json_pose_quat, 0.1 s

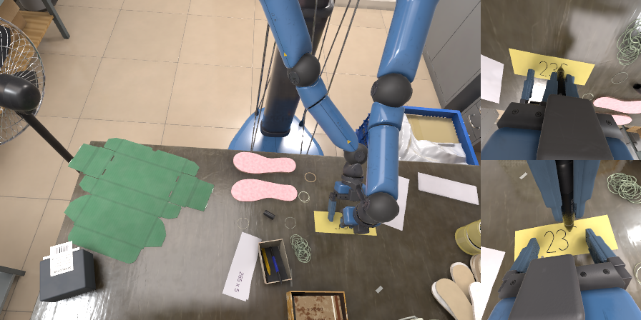R 584 132 19, 75 -3 -66, -4 -100 0, 94. L 618 111 73, -10 1 -99, -4 -100 0, 16. Base. Camera 881 -271 973, -47 4 -88, -1 100 5
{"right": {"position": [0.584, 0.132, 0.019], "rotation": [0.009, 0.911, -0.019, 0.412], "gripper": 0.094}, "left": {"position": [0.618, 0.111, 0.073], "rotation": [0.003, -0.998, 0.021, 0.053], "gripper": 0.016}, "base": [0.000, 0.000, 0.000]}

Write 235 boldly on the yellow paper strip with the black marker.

{"right": {"position": [0.583, 0.131, 0.013], "rotation": [0.009, 0.914, -0.019, 0.406]}, "left": {"position": [0.611, 0.114, 0.070], "rotation": [0.004, -0.998, 0.021, 0.058], "gripper": 0.000}}
